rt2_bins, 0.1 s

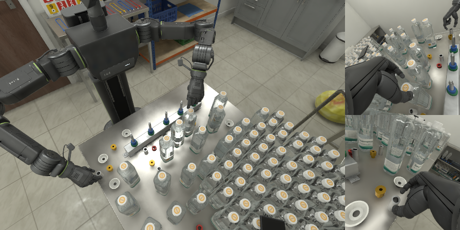R 468 -349 57, -9 34 -94, 96 26 0, 19, tips 13 18 104, 13 61 105, 5 37 63, -8 33 56, -18 33 50. L 524 120 249, -10 -10 -99, -75 67 0, 21, tips 13 -16 105, 13 -63 106, 5 -36 62, -8 -34 55, -18 -33 50. Base. Camera 831 -242 823, -43 38 -82, 64 77 3

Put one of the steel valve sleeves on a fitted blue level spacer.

0 127 129 125 128 128 128 200 128 130 128 128 127 128 128 128 128 128 128 128 128 128 128 128 128 128 128 128 128 188 128 128 128 128 128 128 128 128 128 128 128 128 128 128 128 128 128 128
